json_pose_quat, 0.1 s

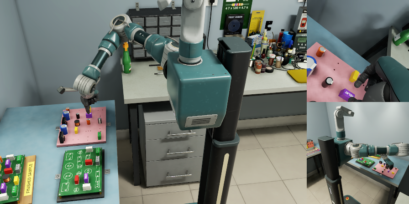R 434 -342 49, -1 -1 -100, -1 -100 1, 10, tips 15 29 124, 15 65 125, 7 44 74, -10 40 66, -22 39 60. Base. Camera 295 856 885, -12 -82 -56, -99 14 0
{"arm": {"position": [0.434, -0.342, 0.049], "rotation": [0.003, 1.000, -0.006, -0.003], "gripper": 0.010, "thumb": [0.015, 0.029, 0.124], "index": [0.015, 0.065, 0.125], "middle": [0.007, 0.044, 0.074], "ring": [-0.010, 0.040, 0.066], "little": [-0.022, 0.039, 0.060]}, "base": [0.000, 0.000, 0.000]}

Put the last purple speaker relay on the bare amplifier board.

{"arm": {"position": [0.434, -0.342, 0.043], "rotation": [0.005, 1.000, -0.006, -0.002], "little": [-0.021, 0.039, 0.060]}}
